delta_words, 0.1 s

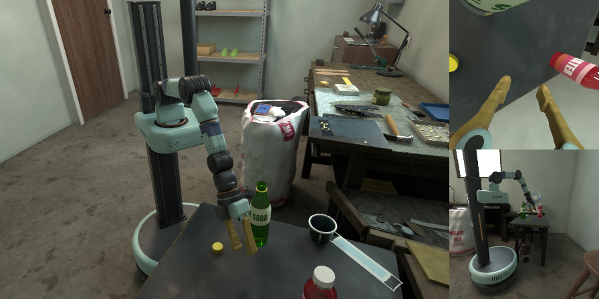R 49 559 490, 27 85 -45, 54 -52 -66, 50. Camera 1167, 0 49 87, 100 0 0

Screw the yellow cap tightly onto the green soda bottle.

R left 26 down 26 away 23 tipaway 7 ccw 8 tipleft 10
